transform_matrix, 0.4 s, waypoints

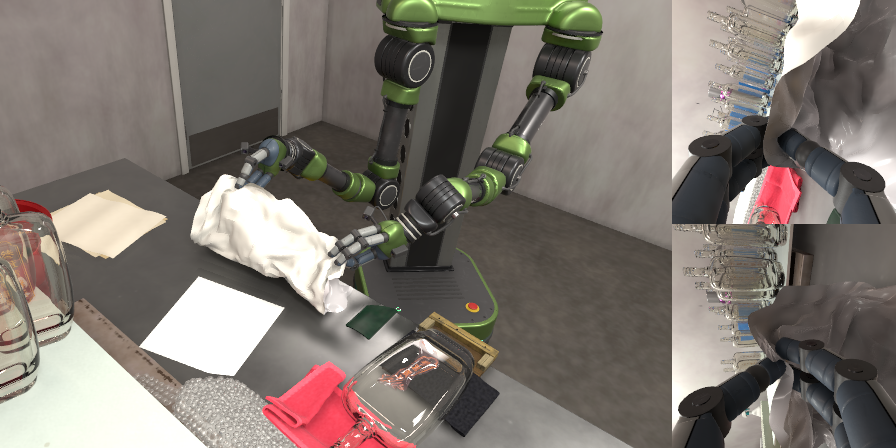R 444 -631 899, 81 -55 -20, -23 1 -97, 0, tips 0 -5 145, 12 3 147, -12 2 147. L 633 -443 852, 43 -90 -6, -23 -5 -97, 0, tips 0 4 146, 12 -4 147, -12 -5 147. Camera 1350 -570 1403, -83 13 -55, 11 99 7
right matrix: -0.537 -0.234 0.811 0.444 -0.835 0.008 -0.551 -0.631 0.122 -0.972 -0.200 0.899; gripper: 0.000; thumb: 0.000 -0.005 0.145; index: 0.012 0.003 0.147; middle: -0.012 0.002 0.147
left matrix: -0.872 -0.233 0.431 0.633 -0.432 -0.048 -0.901 -0.443 0.231 -0.971 -0.059 0.852; gripper: 0.000; thumb: 0.000 0.004 0.146; index: 0.012 -0.004 0.147; middle: -0.012 -0.005 0.147

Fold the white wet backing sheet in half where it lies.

right matrix: -0.568 -0.173 0.805 0.435 -0.816 -0.012 -0.578 -0.622 0.109 -0.985 -0.134 0.884; thumb: 0.000 0.011 0.136; index: 0.012 -0.013 0.139; middle: -0.012 -0.013 0.140
left matrix: -0.891 -0.219 0.398 0.633 -0.403 -0.023 -0.915 -0.439 0.210 -0.975 -0.068 0.843; thumb: 0.000 -0.015 0.135; index: 0.012 0.012 0.139; middle: -0.012 0.009 0.140
